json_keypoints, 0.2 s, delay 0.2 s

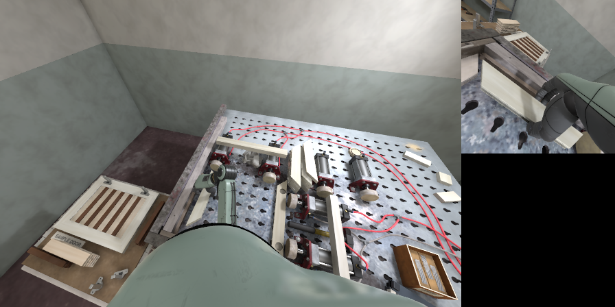R 507 15 857, 0 -1 -100, 51 86 0, 48, tips 20 23 148, 31 90 150, 8 90 150, -14 51 67. Base. Head -15 50. Camera 105 -20 1655, 62 -17 -77, -26 -97 0
{"arm": {"points": [507.0, 15.5, 976.5, 489.7, -14.3, 856.7, 524.2, 44.1, 856.4], "thumb": [20.4, 22.9, 148.2], "index": [30.8, 90.2, 149.9], "middle": [8.5, 89.6, 149.8], "ring": [-13.5, 51.3, 67.2]}, "base": [0.0, 0.0, 0.000], "head": [-0.262, 0.874]}

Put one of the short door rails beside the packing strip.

{"arm": {"points": [507.1, 15.4, 970.9, 493.5, -7.4, 851.0, 520.4, 38.0, 850.9], "thumb": [22.7, 50.0, 141.4], "index": [29.4, 75.1, 146.9], "middle": [7.9, 74.7, 145.7], "ring": [-13.5, 50.4, 67.7]}, "base": [0.1, 0.0, 0.000]}
